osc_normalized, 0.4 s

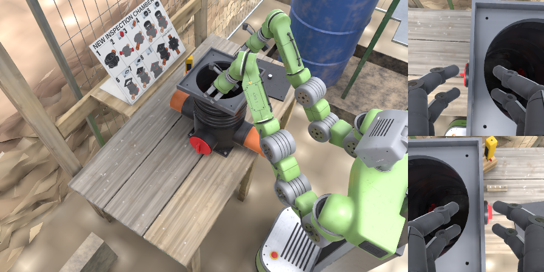R 686 -313 471, 50 1 -87, 2 -100 0, 46, tips 18 -31 146, 18 31 146, -18 31 146, -18 -31 147. L 680 -52 469, 49 1 -87, 3 -100 0, 45, tips 19 30 147, 18 -31 146, -18 -31 147, -18 31 147. Base. Camera 233 708 1474, 30 -46 -83, -84 -54 0

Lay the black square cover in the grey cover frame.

[-0.008, 0.005, 0.003, 0.000, 0.000, 0.000, 0.28, 0.000, 0.000, 0.000, 0.000, 0.000, 0.000, 0.000, 0.000, 0.000, 0.000, 0.000, 0.000, -0.005, 0.013, -0.003, 0.000, 0.000, 0.000, 0.28, 0.000, 0.000, 0.000, 0.000, 0.000, 0.000, 0.000, 0.000, 0.000, 0.000, 0.000, 0.000, 0.000, 0.000, 0.000]
